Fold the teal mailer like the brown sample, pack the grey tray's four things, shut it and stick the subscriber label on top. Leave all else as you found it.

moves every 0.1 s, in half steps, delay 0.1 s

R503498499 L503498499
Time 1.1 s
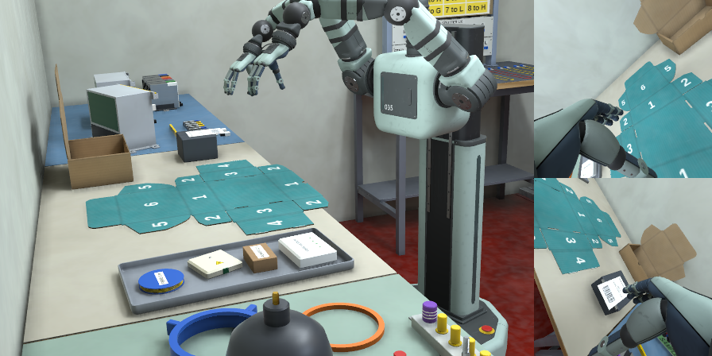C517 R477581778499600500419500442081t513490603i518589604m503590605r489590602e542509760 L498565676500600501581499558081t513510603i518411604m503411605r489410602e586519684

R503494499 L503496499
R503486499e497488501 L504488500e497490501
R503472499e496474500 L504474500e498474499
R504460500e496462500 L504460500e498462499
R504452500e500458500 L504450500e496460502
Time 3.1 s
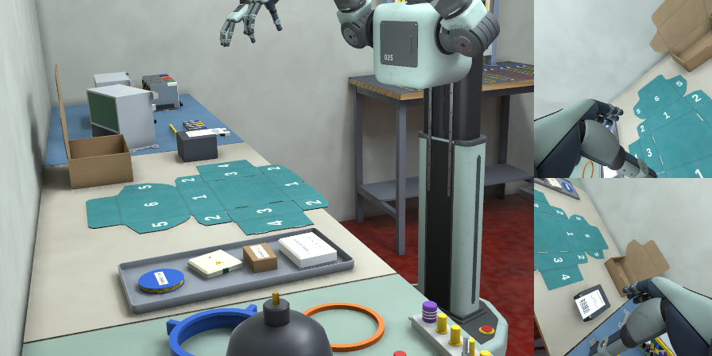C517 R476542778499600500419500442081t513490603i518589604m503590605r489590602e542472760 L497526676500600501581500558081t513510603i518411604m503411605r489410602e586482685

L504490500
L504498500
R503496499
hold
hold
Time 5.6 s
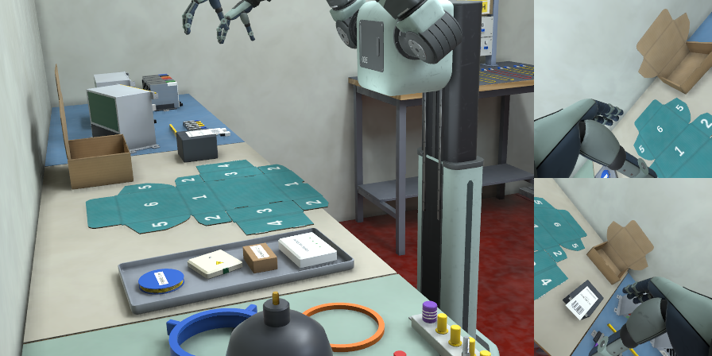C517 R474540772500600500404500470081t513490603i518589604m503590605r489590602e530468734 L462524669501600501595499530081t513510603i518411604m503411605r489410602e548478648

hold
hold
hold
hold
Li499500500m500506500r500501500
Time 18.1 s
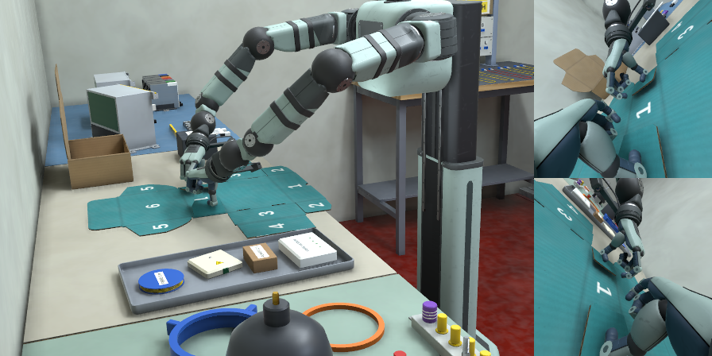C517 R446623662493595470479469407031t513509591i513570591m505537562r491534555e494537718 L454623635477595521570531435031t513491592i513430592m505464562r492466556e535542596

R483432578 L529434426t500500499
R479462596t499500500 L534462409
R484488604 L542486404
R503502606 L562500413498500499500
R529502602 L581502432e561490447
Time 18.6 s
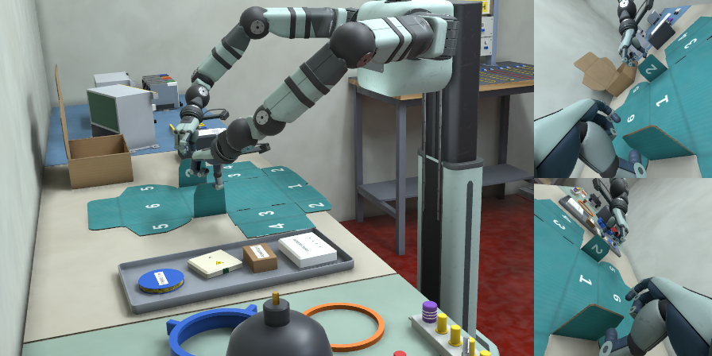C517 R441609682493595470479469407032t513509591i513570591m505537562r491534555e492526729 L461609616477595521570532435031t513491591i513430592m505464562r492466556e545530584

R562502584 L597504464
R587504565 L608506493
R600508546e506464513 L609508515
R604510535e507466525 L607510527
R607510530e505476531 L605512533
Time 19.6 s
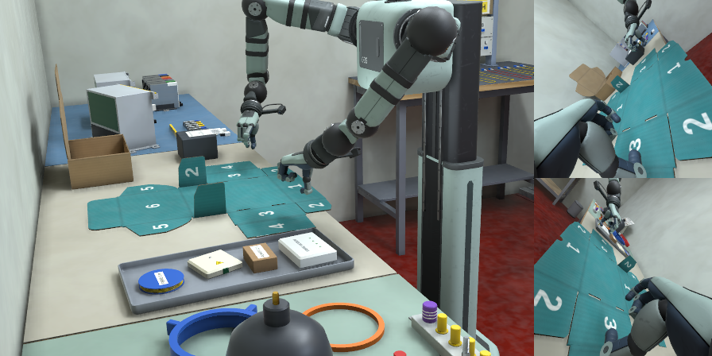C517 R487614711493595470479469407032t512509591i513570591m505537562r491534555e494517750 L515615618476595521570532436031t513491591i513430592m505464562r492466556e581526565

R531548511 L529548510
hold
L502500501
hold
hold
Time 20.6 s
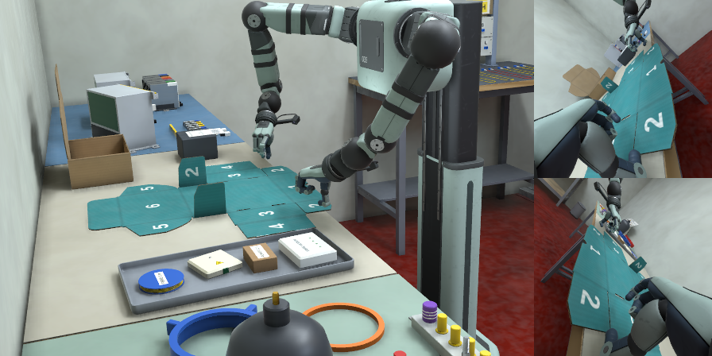C517 R493622712493595470479469407032t512509591i513570591m505537562r491534555e493523752 L520623619477595521570531436031t513491591i513430592m505464562r492466556e579530565

hold
R504510500 L501508503
R507522500500502500500 L499520502500502500500
R508528498 L496526502
R508524498500502500500 L497524505500502500500
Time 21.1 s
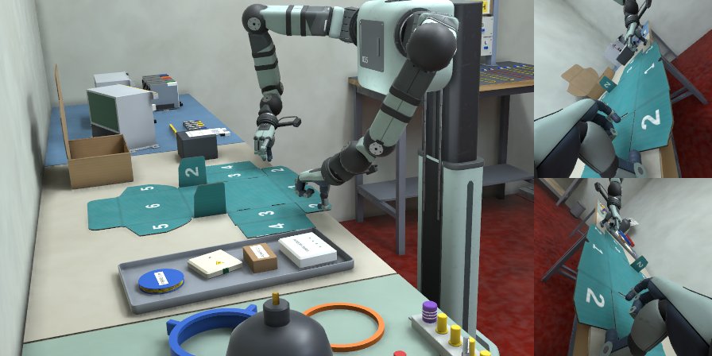C517 R494626712493595470478469407032t512509591i513570591m505537562r491534555e492527753 L520626620477595521569531435031t513491591i513430592m505464562r492466556e576532566

R508514493 L499514509500502500500
R507504488 L499504513
R506500485 L497500517
R506500485 L497500517
Rt501500500
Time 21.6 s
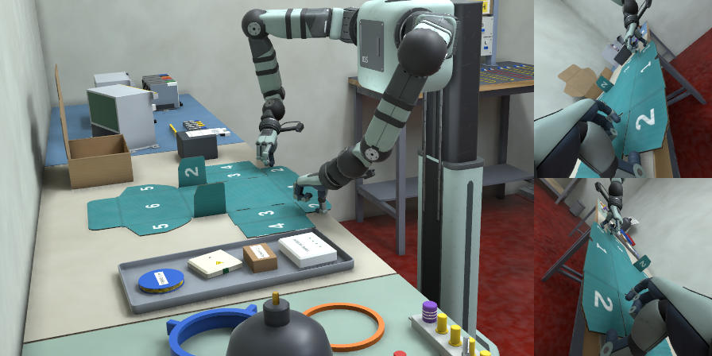C517 R495627709493595470478470407032t512509591i513570591m505537562r491534555e492529751 L519628622477595521569531434032t512492591i513430592m505464562r492466556e573534567

L499502509t501500500
hold
Lt502499500
hold
Rt502500500
R500500500 L499500506t503498500
R501492498 L499494506
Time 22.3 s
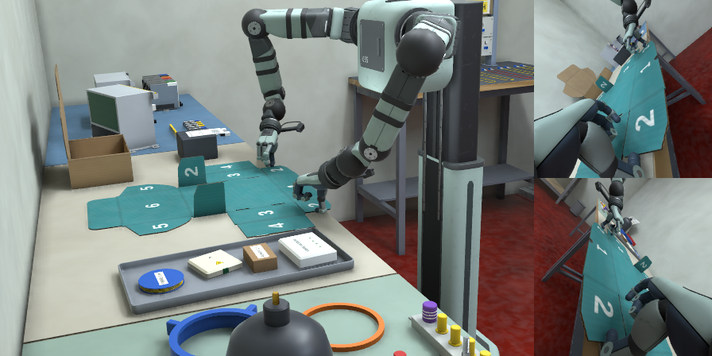C517 R495627709493595471478470407032t512509591i513570591m505537562r491534555e492529751 L519628622478595521569531434033t511492591i513430592m505464562r492466556e573534567

R502482497 L499484509t503498500
R503470495 L499470509t502499500
R507460492t499500500 L501460510t500501500e519478495
R507456488 L499456513t499501500
R507460483 L497458517t498501500
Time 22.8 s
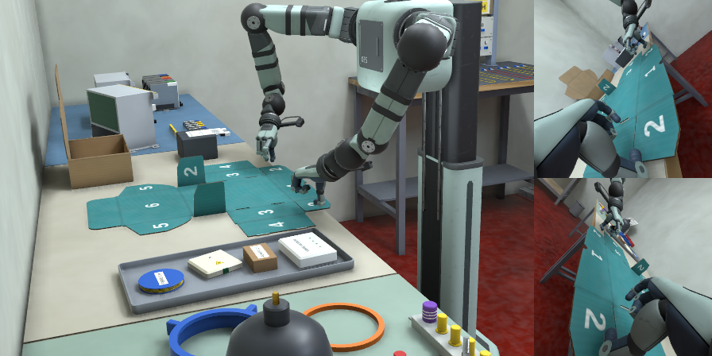C517 R495621707493595470478469407032t513509591i513570591m505537562r491534555e493521749 L518622625477595521569531434031t514491591i513430592m505464562r492466556e576530566

R508464479 L494464522
R508470479 L495470525
R504490493 L499490509
R498510511 L505510491
R497522521 L508524482
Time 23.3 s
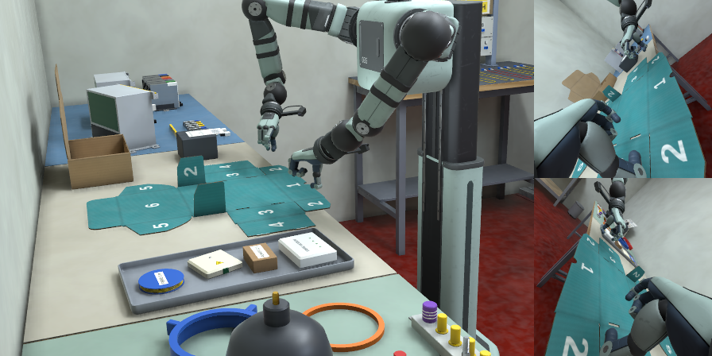C517 R497615703493595470478470407032t513509591i513570591m505537562r491534555e493517748 L517616628477595521569531434032t513491591i513430592m505464562r492466556e576527566

R495526520 L508526482
R495526525 L507524476
R495526529 L508524474
R494536527 L509536477
R498544515 L507542488
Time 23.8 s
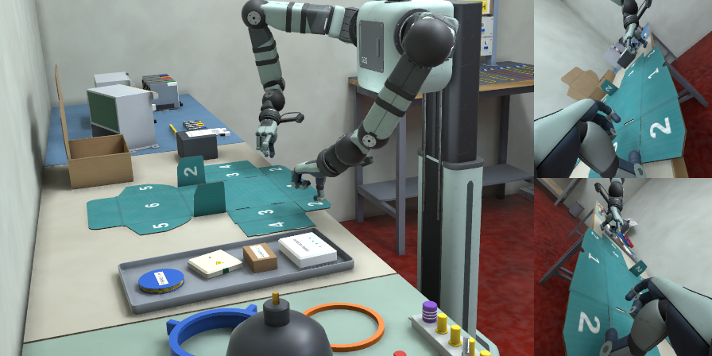C517 R495621709493595470478469407032t513509591i513570591m505537562r491534555e493522751 L519622623477595522569531434032t513491591i513430592m505464562r492466556e577530566

R504530489 L499530513
R510504467 L491506536
R515470462 L490470541
R514442469 L493442533
R515436462 L492434537
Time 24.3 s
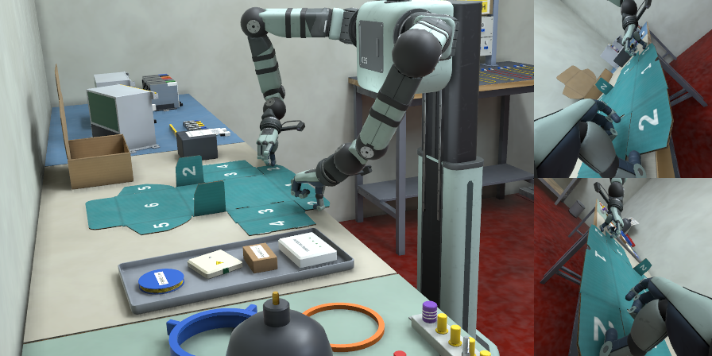C517 R496623704493595470478469407032t513509591i513570591m505537562r491534555e492523748 L517624627477595521569531434032t513491591i513430592m505464562r492466556e572531567

R517444450 L489444551e488472505
R519462439 L483460564
R520478433 L480478570
R521502431 L481502572
R519522435e497528438 L483522569
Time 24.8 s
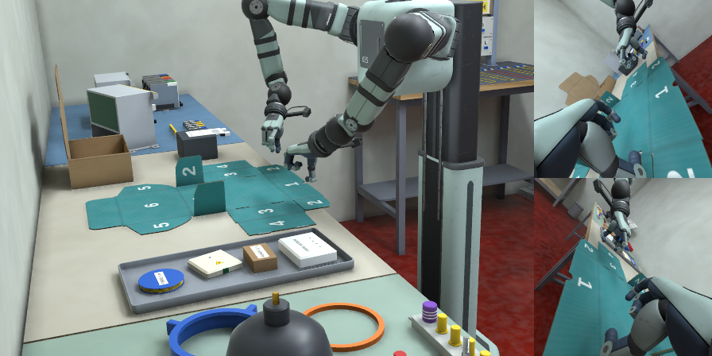C517 R501613689493595470478470407032t513509591i513570591m505537562r491534555e493515737 L513613642477595521569531434032t513491591i513430592m505464562r492466556e562528572

R518542446 L487542559
R515554458 L490554545
R510550475 L496548528
R505534491 L499534513
R504516500 L501516505
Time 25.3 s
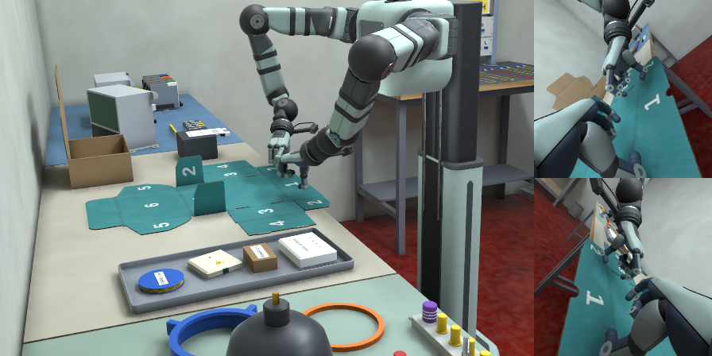C517 R504624678493595470477469407032t513509591i513570591m505537562r491534555e492527728 L510625653478595521569531434032t513491591i513430592m505464562r492466556e551539579

L502504501
R502498501
R501492503 L502492497
R497458510500504500500 L503460490
R493426524500506500500 L508426479500498500500
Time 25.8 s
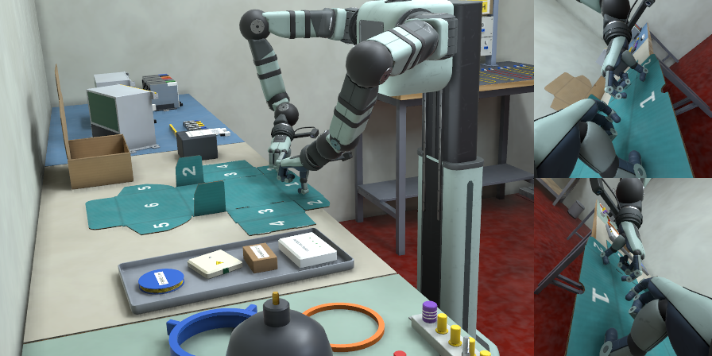C517 R504624678493595470477469408032t513509591i513570591m505537562r491534555e492525729 L510625653477595521569531434032t513491591i513430592m505464562r492466556e552537578

R488420549500508500500 L515420453500496500500
R482436571500508500500 L524436431500496500500e586444455
R476460585500508500500 L526460416e600462454
R470482591500506500500 L524482407500498500500
R460498593500506500500 L516498401
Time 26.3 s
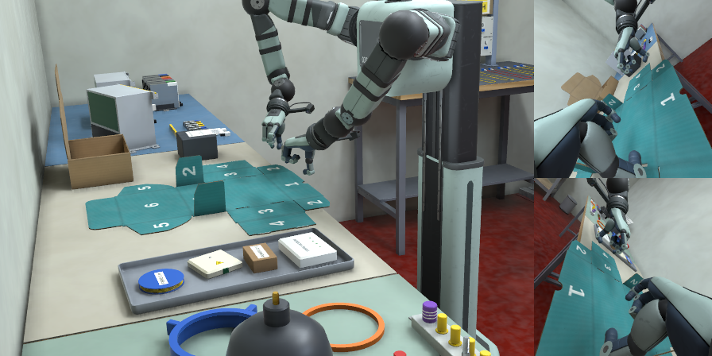C517 R499609692491595471471469409032t513509591i513570591m505537562r491534555e494511740 L514610640477595521570531436032t513491591i513430592m505464562r492466556e568525569

R450504591500508500500 L505504399498496499500
R438508582500508500500 L491506400
R430510573500508500500 L477508404500496500500
R422514563500508500500 L466512407
R416516558500508500500 L458514409500496500500
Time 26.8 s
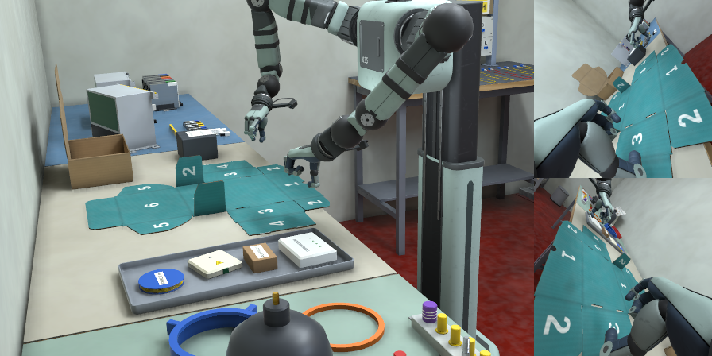C517 R483610716489595471465469412032t513509591i513570591m505537562r491534555e497511757 L513611611476595521572532438032t513491591i513430592m505464562r492466556e585523565

R413516554502508501500 L454514411
R417520551501510503500 L458520418498496499500
R435542541499510502500 L468542435
R458560529500508500500 L478560457499498502500
R479546516 L489546480
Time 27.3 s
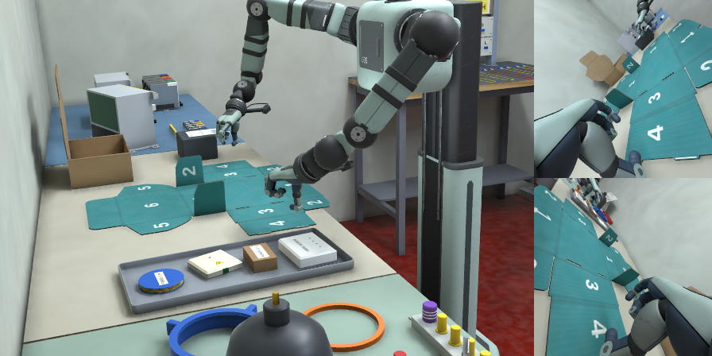C517 R463618728487595472458469414032t513509591i513570591m505537562r491534555e496522763 L503619590476595519574531440032t513491591i513430592m505464562r492466556e576530566

L497516494
hold
L504496500500498500500
R503498499
hold
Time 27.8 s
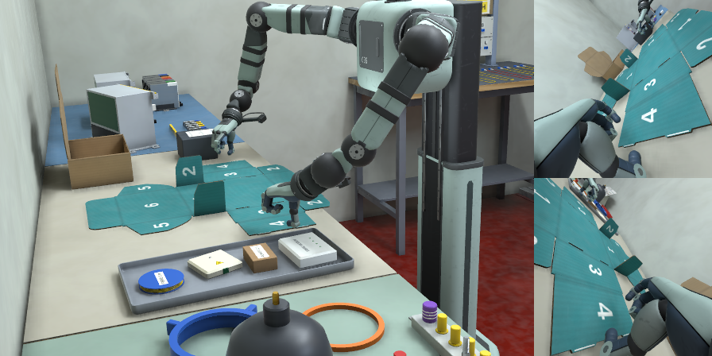C517 R461622729486595473457469415032t513509591i513570591m505537562r491534555e496524763 L502623588476595519574531440032t513491591i513430592m505464562r492466556e574532566

hold
hold
R533492491500494500500 L518494529500502500500
R561488482499486502500 L533490554e519488495
R574488476499482502500 L542488568499502502500e525488493
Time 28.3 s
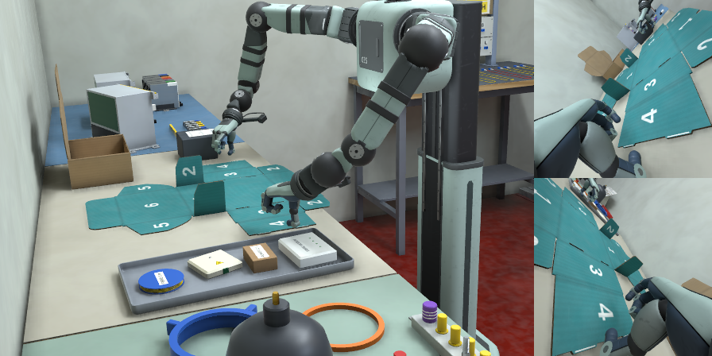C517 R465621728487595472460469414032t513509591i513570591m505537562r491534555e496522762 L503622592476595520574531440032t513491591i513430592m505464562r492466556e577530566

R573492473498482499500 L542490568499504502500e519494495
R571500469498482499500 L539492569500504500500
R568510466500482500500 L537500568501504498500
R565514464500482500500 L534502568
R561514466500484500500 L534508568500504500500
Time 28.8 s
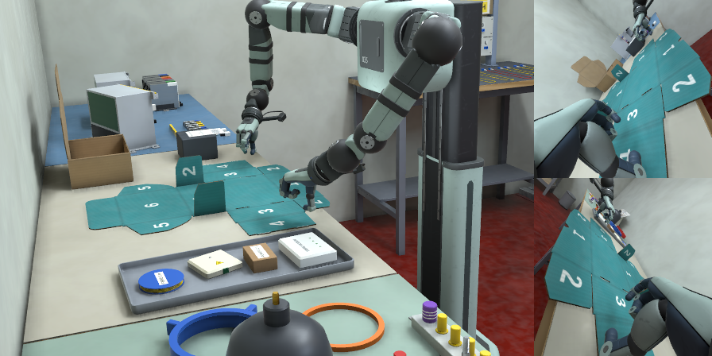C517 R483621720491595470474469408032t513509591i513570591m505537562r491534555e494523758 L513621610476595520572531438032t513491591i513430592m505464562r492466556e580529565

R542508480498490499500 L533514570
R516502493 L529514565500502500500
L519508543500502500500
hold
hold
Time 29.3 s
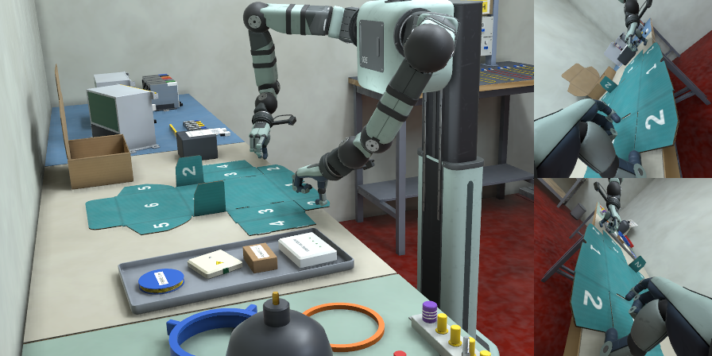C517 R490623716493595469480468407032t513509591i513570591m505537562r491534555e493524756 L519624624477595520571531436032t513491591i513430592m505464562r492466556e576532566

hold
hold
R502510501 L502510501
R502522501 L501522503
R502528501 L501528503
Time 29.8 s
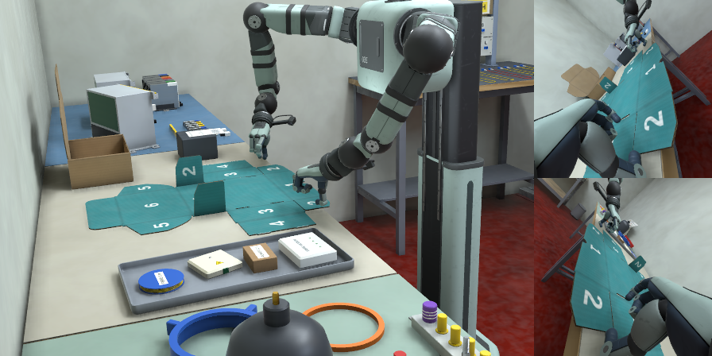C517 R490625716494595469480469407032t513509591i513570591m505537562r491534555e493527756 L519625624477595520571531436032t513491591i513430592m505464562r492466556e575533566

R502526501 L502526501
R503516499 L502516501
R502508501502500501500
hold
Lt502501500
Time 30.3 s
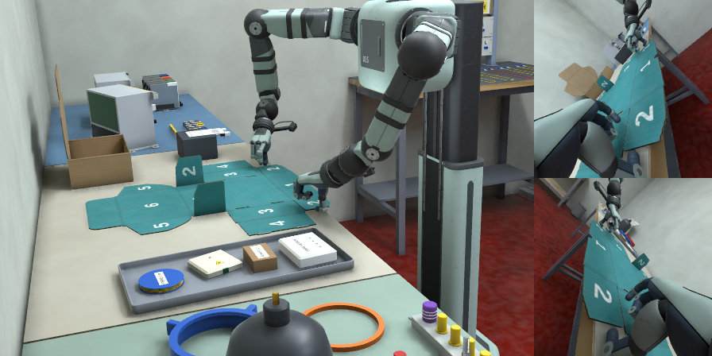C517 R490628716493595470480469407031t512510591i513570591m505537562r491534555e493529756 L519628625476595520571531436031t511490591i513430592m505464562r492466556e573535567

Rt501498501
hold
R501506498t501498501 Lt502501501
R503506495 L499506506
R504504489 L497502512
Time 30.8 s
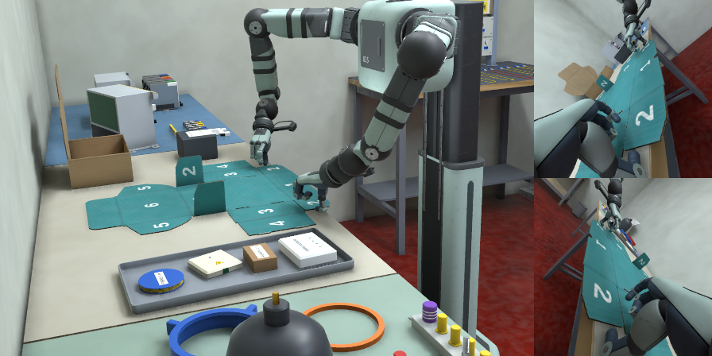C517 R490628716493595470480470407032t512509591i513570591m505537562r491534555e493529756 L519628625477595519571530436031t512491591i513430592m505464562r492466556e573535567

R506504482 L496502519
R507504481 L496502519
R507504488t503500500 L499502513t503501500
Lt503500500
Lt504499500
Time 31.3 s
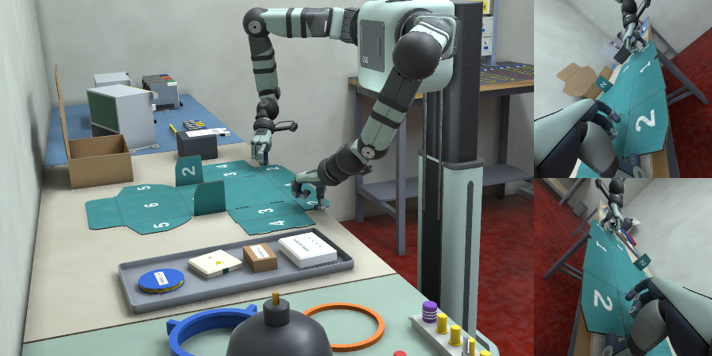C517 R491628714493595471480470407034t510507591i513570591m505537562r491534555e493528754 L518628627477595519571530436034t510493591i513430592m505464562r492466556e571535568

Rt505502500 L500504507t505498500
Rt506503499
Lt506497500
R505504491t507504499 L500504504
R509502480 L504502493t506496499
R513498470t507504499e496508479 L507498483
R512492472 L507492488503500502500
R509482480t507505499 L504482498t505496499
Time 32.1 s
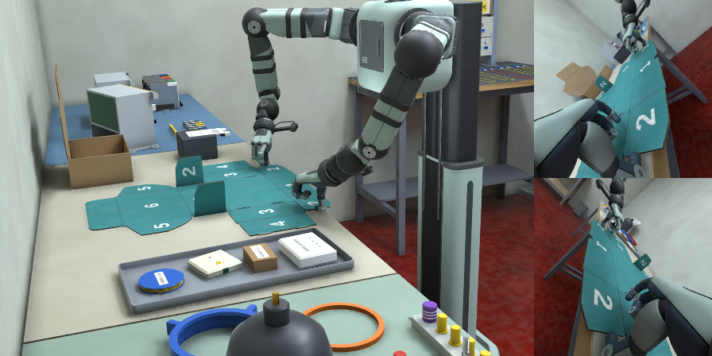C517 R491628712493595471480470407033t512507591i513570591m505537562r491534555e492528752 L519628624477595519571530436033t512492591i513430592m505464562r492466556e574534567

R506468485 L501468510
R507458483 L501456519t506496498
R510454478t505506498 L497452526t506495498
R512456472 L495454529
R513462466t505506498 L493460535t507495498
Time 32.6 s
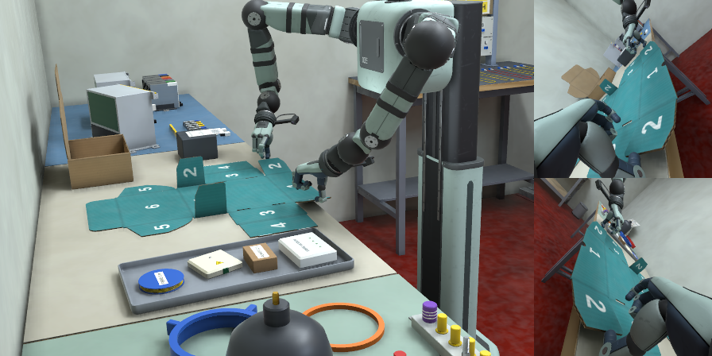C517 R492620709493595471481470407033t513508592i513570591m505537562r491534555e493521750 L519621625477595520570530436033t511492591i513430592m505464562r492466556e577529566

R509472473t499500499 L492470530e495488501
R504488493t496497501 L498488511t498502500e503502499
R499508513 L506510490t496504501e506508497
R497524521t497497501 L509524480t495504501
R494528522 L508528482
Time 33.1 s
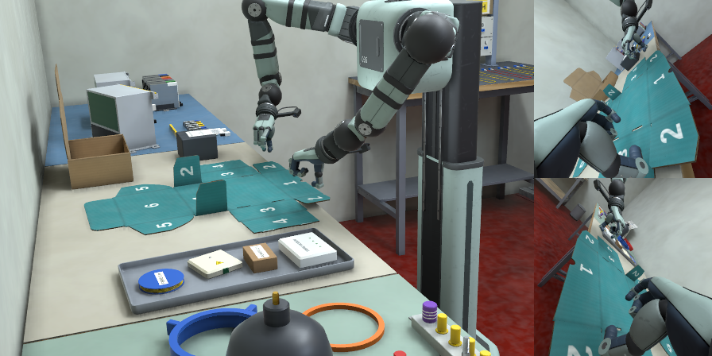C517 R493616706493595470480469407031t514510591i513570591m505537562r491534555e493518749 L518617628477595521571531436030t515490591i513430592m505464562r492466556e577528566

R492526526 L507526476
R493528528 L511526474
R495536525 L510536478
R498544515 L507544488
R500532507 L502530497
